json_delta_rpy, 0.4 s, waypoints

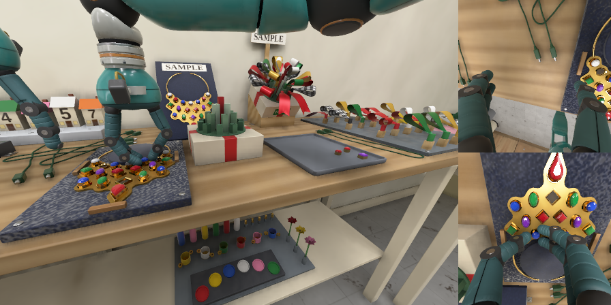R 511 51 887, 0 0 -100, -12 99 0, 10, tips 0 -14 145, 12 13 147, -12 13 147. L 502 246 949, 0 25 -97, 2 -97 -25, 126, tips 0 75 145, 12 -74 147, -12 -74 147. Base. Head -16 23. Camera 193 -26 1010, 89 -26 -38, -28 -96 0

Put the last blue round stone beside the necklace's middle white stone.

{"right": {"position": {"x": -4.7, "y": -6.4, "z": 13.6}, "rotation": {"roll": 0.1, "pitch": 0.1, "yaw": -0.6}, "grip": 0.11, "thumb": {"thumb_x": 0.0, "thumb_y": -4.0, "thumb_z": 1.1}, "index": {"index_x": 0.0, "index_y": 0.4, "index_z": 0.0}, "middle": {"middle_x": 0.0, "middle_y": 0.0, "middle_z": 0.1}}, "left": {"position": {"x": 0.3, "y": -17.3, "z": 0.0}, "rotation": {"roll": 0.2, "pitch": -0.1, "yaw": 0.0}}, "base": {"forward": 0.0, "left": -0.1, "turn_left": 0.0}, "head": {"pan": 0.3, "tilt": 0.0}}
